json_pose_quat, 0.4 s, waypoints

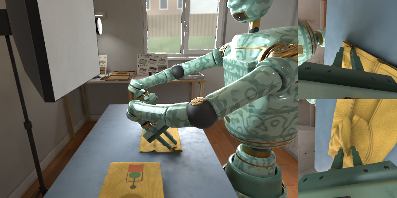R 486 -193 39, -58 0 -82, 71 50 -50, 24. L 430 127 33, -68 -1 -74, 74 1 -68, 22. Base. Camera 491 846 461, 4 -95 -30, -100 -4 -2
{"right": {"position": [0.486, -0.193, 0.039], "rotation": [0.262, -0.478, -0.824, 0.153], "gripper": 0.024}, "left": {"position": [0.430, 0.127, 0.033], "rotation": [0.253, -0.655, -0.663, 0.260], "gripper": 0.022}, "base": [0.000, 0.000, 0.000]}

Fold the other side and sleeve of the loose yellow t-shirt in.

{"right": {"position": [0.521, -0.180, 0.048], "rotation": [0.102, -0.498, -0.859, 0.059]}, "left": {"position": [0.463, 0.130, 0.038], "rotation": [0.107, -0.695, -0.703, 0.111]}}
